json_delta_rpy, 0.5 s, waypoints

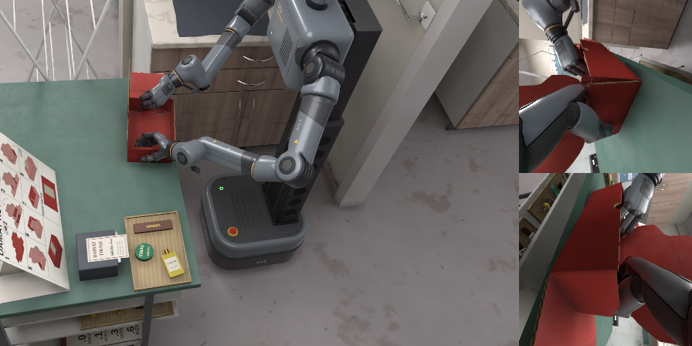R 538 -97 42, 68 -28 -68, 49 86 12, 0, tips 7 39 121, 23 47 123, 6 45 63, -14 43 57. L 565 128 41, 72 -8 -69, 10 100 -1, 28, tips 17 -36 124, 27 -83 125, 6 -77 125, -15 -70 121. Base. Camera 783 1263 1580, -31 -52 -79, -95 25 20

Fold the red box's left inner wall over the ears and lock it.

{"right": {"position": {"x": 0.4, "y": -0.6, "z": -1.1}, "rotation": {"roll": -0.6, "pitch": 0.0, "yaw": -0.1}, "thumb": {"thumb_x": 10.1, "thumb_y": 26.0, "thumb_z": -11.0}, "index": {"index_x": -2.0, "index_y": -22.6, "index_z": -13.9}, "middle": {"middle_x": 0.0, "middle_y": 0.1, "middle_z": 0.0}, "ring": {"ring_x": 0.1, "ring_y": 0.1, "ring_z": 0.0}}, "left": {"position": {"x": -0.1, "y": 1.1, "z": 2.4}, "grip": 0.03, "thumb": {"thumb_x": 2.5, "thumb_y": -21.1, "thumb_z": -8.6}, "index": {"index_x": -1.0, "index_y": 12.4, "index_z": -1.5}, "middle": {"middle_x": 0.0, "middle_y": 7.8, "middle_z": -2.5}, "ring": {"ring_x": 0.0, "ring_y": -4.0, "ring_z": 0.0}}}
